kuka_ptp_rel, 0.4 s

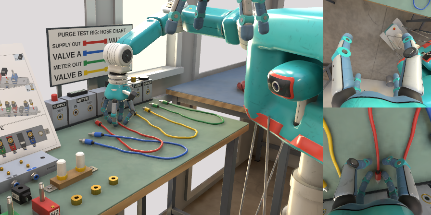R joints 67 83 -81 105 90 -67 63, 428 -421 12, 1 0 -100, 89 -45 1, 34, tips 0 -24 123, 24 0 123, 0 23 123, -23 0 123. L joints 125 58 -83 98 -52 97 -22, 392 148 357, 0 0 -100, 0 -100 0, 126, tips 0 73 123, 73 0 123, 0 -73 123, -73 0 123. Torso joints 384. Base. Camera 625 591 392, -31 -90 -31, -95 31 3

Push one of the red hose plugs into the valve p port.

R: PTP_REL {A1 0.03, A2 -0.18, A3 0.05, A4 -0.65, A5 0.21, A6 -0.16, A7 -1.00}
R: GRIP(0.0)
R: SET_thumb({thumb_x 0.0, thumb_y 23.1, thumb_z -11.4})
R: SET_index({index_x -33.0, index_y 0.0, index_z -18.5})
R: SET_middle({middle_x 0.0, middle_y -32.2, middle_z -19.0})
R: SET_ring({ring_x 31.6, ring_y 0.0, ring_z -19.2})
L: PTP_REL {A1 0.00, A2 0.06, A3 0.01, A4 0.06, A5 0.00, A6 -0.01, A7 0.00}
